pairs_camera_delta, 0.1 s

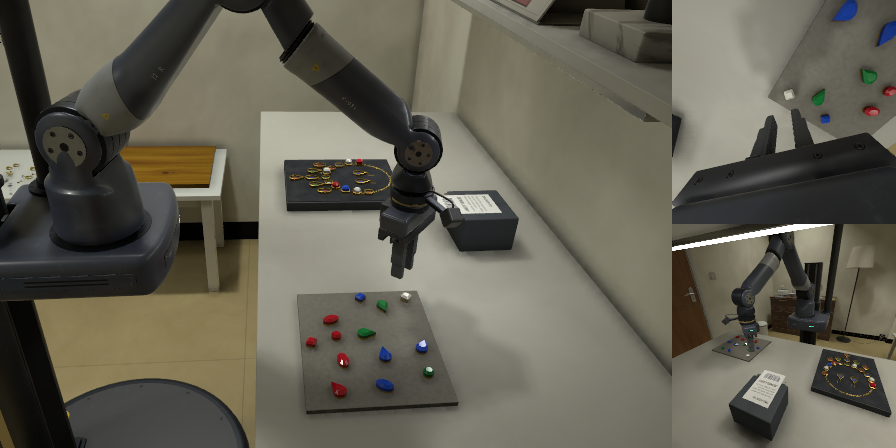R 112 71 953, -4 85 52, -56 41 -72, 23. Base. Camera 1428, 4 -86 -51

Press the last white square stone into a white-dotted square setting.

position x=+6 y=+23 z=-10 rotation rx=-0.3 ry=-0.2 rz=-0.2 | base forward=+0 left=+0 turn_left=+0.0
